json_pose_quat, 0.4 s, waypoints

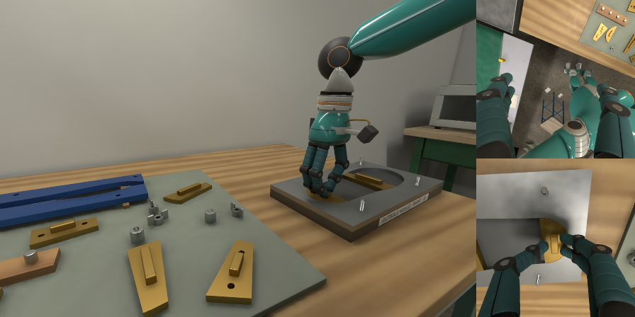R 345 -489 890, 0 3 -100, 24 97 3, 17, tips 0 -19 144, 12 14 146, -12 14 146. L 327 330 1317, 0 0 -100, 0 -100 0, 126, tips 0 75 145, 12 -74 147, -12 -74 147. Base. Head -46 16. Camera 173 -67 1070, 67 -69 -28, -72 -70 0
{"right": {"position": [0.345, -0.489, 0.890], "rotation": [0.000, -0.121, -0.993, -0.013], "gripper": 0.017, "thumb": [0.000, -0.019, 0.144], "index": [0.012, 0.014, 0.146], "middle": [-0.012, 0.014, 0.146]}, "left": {"position": [0.327, 0.330, 1.317], "rotation": [0.001, 1.000, 0.000, 0.001], "gripper": 0.126, "thumb": [0.000, 0.075, 0.145], "index": [0.012, -0.074, 0.147], "middle": [-0.012, -0.074, 0.147]}, "base": [0.000, 0.000, 0.000], "head": [-0.799, 0.280]}

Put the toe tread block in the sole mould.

{"right": {"position": [0.350, -0.471, 0.935], "rotation": [-0.001, -0.126, -0.992, -0.013], "gripper": 0.020, "thumb": [0.000, -0.020, 0.145], "index": [0.012, 0.018, 0.146], "middle": [-0.012, 0.018, 0.146]}}
